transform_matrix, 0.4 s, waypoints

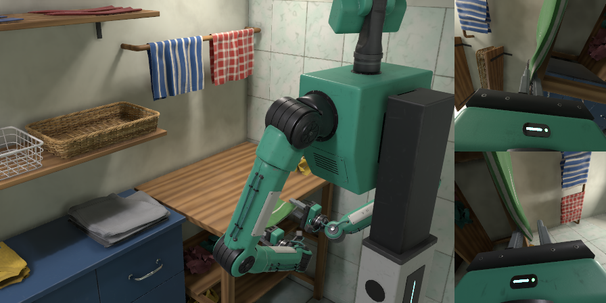R 430 -135 15, 97 17 20, -19 -5 98, 30. L 388 102 5, 98 17 11, 11 1 -99, 4. Base. Camera -669 1011 894, 74 -55 -38, -60 -80 0
right matrix: -0.172 -0.191 0.967 0.430 0.985 -0.045 0.166 -0.135 0.012 0.981 0.196 0.015; gripper: 0.030
left matrix: 0.174 0.106 0.979 0.388 -0.985 0.012 0.174 0.102 0.006 -0.994 0.106 0.005; gripper: 0.004
base: 0.000 0.000 0.000

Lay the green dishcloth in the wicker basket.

right matrix: -0.172 -0.147 0.974 0.428 0.985 -0.044 0.167 -0.135 0.018 0.988 0.152 0.015; gripper: 0.028
left gripper: 0.003
